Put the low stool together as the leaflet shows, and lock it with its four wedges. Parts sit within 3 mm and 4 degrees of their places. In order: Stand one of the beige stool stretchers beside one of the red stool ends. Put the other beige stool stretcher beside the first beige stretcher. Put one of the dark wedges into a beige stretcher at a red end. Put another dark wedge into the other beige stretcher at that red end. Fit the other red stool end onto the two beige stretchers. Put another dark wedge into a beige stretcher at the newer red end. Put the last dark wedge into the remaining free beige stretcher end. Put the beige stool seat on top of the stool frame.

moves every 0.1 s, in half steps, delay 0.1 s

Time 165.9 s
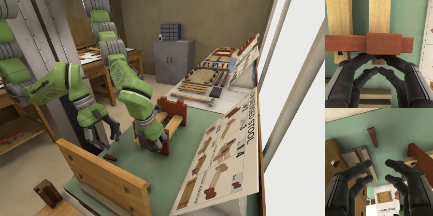C532 R447593346532594486561491579026t519479647i518521646m482521646r482479646e360558384 L488602348512597521589499454007t518511647i518487646m482493646r482507646e448527403

Lt500502499i500498499m500498499r500502499
Lt500509499i500491500m500490500r500510500
R498498504500498500500 L497496502t500510500i500490501m500488501r500512501
R496504505501496504500 L494482499t500506500i500493501m500489501r500510501
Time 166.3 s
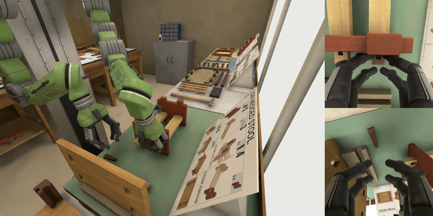C532 R447593346532594486561491579026t519479647i518521646m482521646r482479646e360558384 L488602348512597522589499454019t518517646i518482646m482488646r482513646e448527403

R492510506503494512500 L495462496i500499501r500506501
R488514508508490519500 L493436497494502499500i500501500
R485518510508486523500 L490420499486504497500
R483522511509486528500 L489408505479504494500
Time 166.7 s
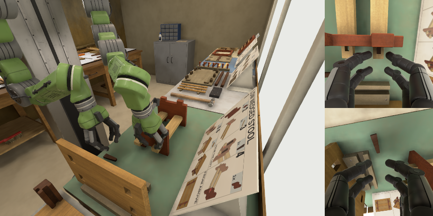C532 R445597347521598493555494583026t519479647i518521646m482521646r482479646e364557382 L487590346514598516588495453026t518521646i518479647m482479647r482520647e446528407

R482524512510486529500 L489406512475504495500
R483524514512484528500 L495414525472504494500
R482524512512484528500 L501428540471504493500
R483522511509486528500 L508450559469506494500
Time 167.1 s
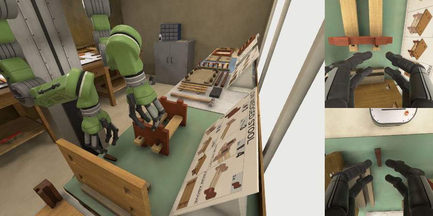C532 R441602349503600501548498588026t519479647i518521646m482521646r482479646e369556380 L486574349518598498586483452026t518521646i518479646m482479647r482521647e443531416

R485520510507486524500 L514472572469506494500
R489516509506490520500 L518490582471506493500
R491510508506494513500 L518500582476504492500
L514506565482502495500
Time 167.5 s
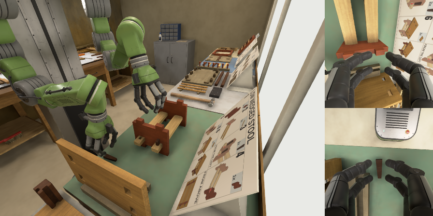C532 R437606351485599507540500592026t519479647i518521646m482521646r482479646e376553377 L490569366524593473582466454026t518521646i518479646m482479647r482521647e436544440

R496502501501498502500 L510506544489502498500
L504504521494502499500
hold
hold
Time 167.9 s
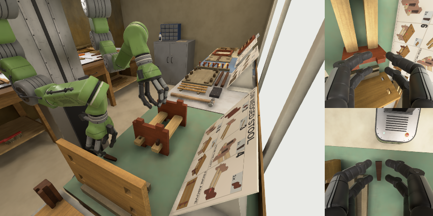C532 R437606351484598507539499592026t519479647i518521646m482521646r482479646e376553377 L491569371524591467581463455026t518521646i518479646m482479647r482521647e434547446

hold
R499498503
hold
hold
